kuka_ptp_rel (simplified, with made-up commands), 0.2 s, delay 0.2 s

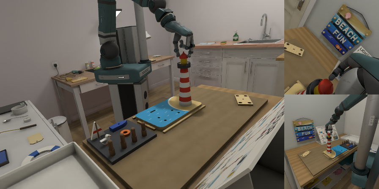R joints -67 6 114 24 0, 243 477 1129, -1 -2 -100, 39 92 -2, 23, tips 15 20 124, 15 73 125, 7 44 67. Torso joints 670. Base. Camera 1003 603 1239, -86 -39 -34, -37 92 -12

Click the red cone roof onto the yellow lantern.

PTP_REL {A1 -0.09, A2 -0.59, A3 0.18, A4 0.03, A5 0.00}
GRIP(12.2)
SET_thumb({thumb_x 0.1, thumb_y 1.9, thumb_z 0.0})
SET_index({index_x 0.0, index_y -3.5, index_z 0.2})
